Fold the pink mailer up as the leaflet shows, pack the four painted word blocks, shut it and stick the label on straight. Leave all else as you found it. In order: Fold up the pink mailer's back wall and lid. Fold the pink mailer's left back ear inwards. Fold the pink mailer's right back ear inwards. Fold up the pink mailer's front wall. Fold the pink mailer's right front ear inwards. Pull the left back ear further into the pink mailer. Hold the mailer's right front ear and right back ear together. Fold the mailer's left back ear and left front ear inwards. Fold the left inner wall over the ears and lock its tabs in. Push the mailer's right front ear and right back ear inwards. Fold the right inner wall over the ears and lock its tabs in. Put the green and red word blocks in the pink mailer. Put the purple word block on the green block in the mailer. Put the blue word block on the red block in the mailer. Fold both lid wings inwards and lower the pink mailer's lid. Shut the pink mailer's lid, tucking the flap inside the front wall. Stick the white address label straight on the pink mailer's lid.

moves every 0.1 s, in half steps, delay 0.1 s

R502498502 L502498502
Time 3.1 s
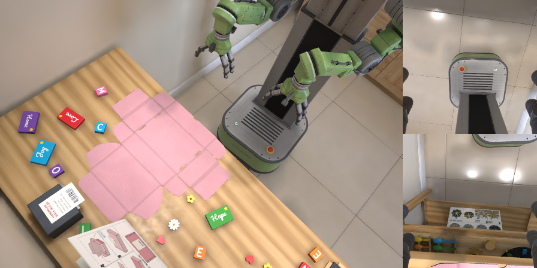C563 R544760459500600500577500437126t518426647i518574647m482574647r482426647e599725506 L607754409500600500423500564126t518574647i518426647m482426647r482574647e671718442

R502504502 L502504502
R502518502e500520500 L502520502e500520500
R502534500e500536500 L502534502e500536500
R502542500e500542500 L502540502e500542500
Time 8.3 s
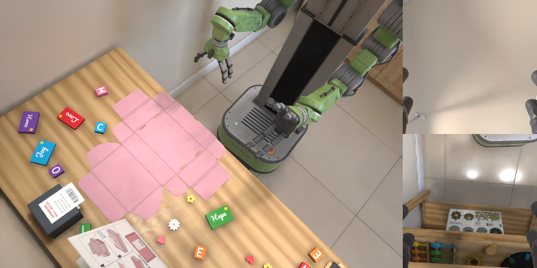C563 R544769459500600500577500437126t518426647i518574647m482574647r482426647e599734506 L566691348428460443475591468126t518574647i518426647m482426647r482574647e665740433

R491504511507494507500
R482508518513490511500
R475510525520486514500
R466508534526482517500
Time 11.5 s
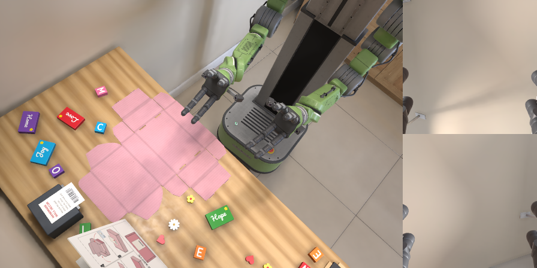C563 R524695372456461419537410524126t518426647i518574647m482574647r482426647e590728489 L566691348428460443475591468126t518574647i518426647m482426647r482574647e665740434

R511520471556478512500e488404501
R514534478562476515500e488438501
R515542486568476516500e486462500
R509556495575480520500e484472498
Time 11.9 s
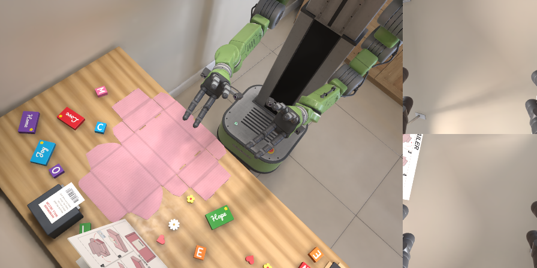C563 R527696367469477408543410508126t518426647i518574647m482574647r482426647e589717489 L566691348428460443475591468126t518574647i518426647m482426647r482574647e665740434

R501568508579484521500e483478496
R496570519573488524500e485488494
R497558527559490522500e487500491
R499550528551490520500
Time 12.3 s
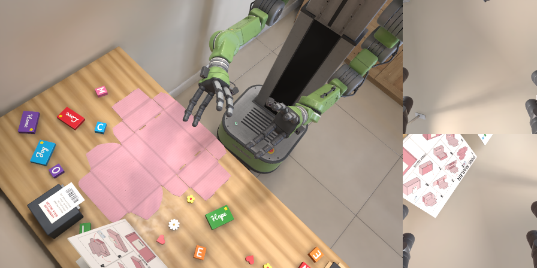C563 R529709368480518404557422474126t518426647i518574647m482574647r482426647e587716488 L566691348428460443475591468126t518574647i518426647m482426647r482574647e665740434

R494548533551492520500
R490548537549494521500e527508525
R489544542547496521500e488490503
R485542544551500520500e486494504
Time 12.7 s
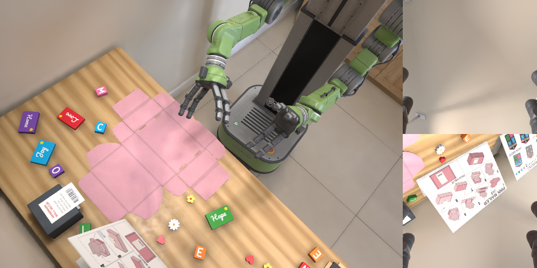C563 R526722377483545412571445457126t518426647i518574647m482574647r482426647e586710490 L566691348428460443475591468126t518574647i518426647m482426647r482574647e665740434

R483526544555506520500e489488505
R485526548559512522500e495494511 Le498508496
R487518548563518523500e495514513
R489508546567524523500e497526512
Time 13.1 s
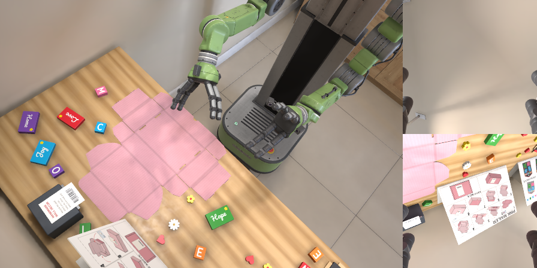C563 R521730386484555418581460457126t518426647i518574647m482574647r482426647e586705492 L566691348428460444475591468126t518574647i518426647m482426647r482574647e665740434

R491496543573528522500e499524512
R491494545579532523500e500524514
R496492539585534523500e502524514
R496488537589538522500e504524514
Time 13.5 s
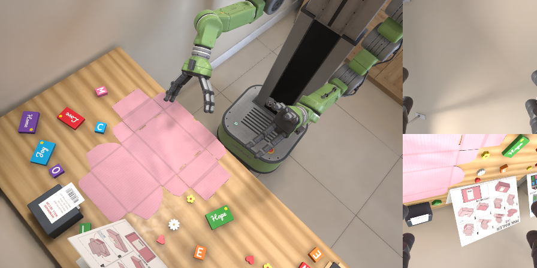C563 R517733394481556420585469458126t518426647i518574647m482574647r482426647e586707495 L566691348428460444475591468126t518574647i518426647m482426647r482574647e665740434

R501484530591540520500e503524512
R505478524593544518500e503522510
R503480528595544517500e505524511
R510478515e501520506
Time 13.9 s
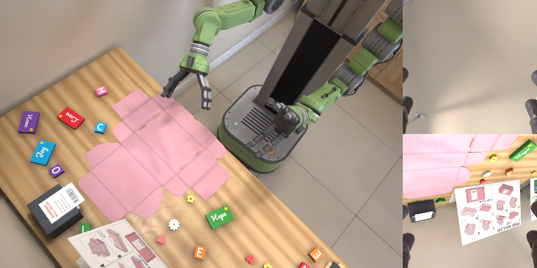C563 R514734400478557420587475458126t518426647i518574647m482574647r482426647e588708498 L566691348428460444475591468126t518574647i518426647m482426647r482574647e665740434

R516474500e496518498
Re496518498
Re496518498
Re496518500
Re496518500
Re496518500
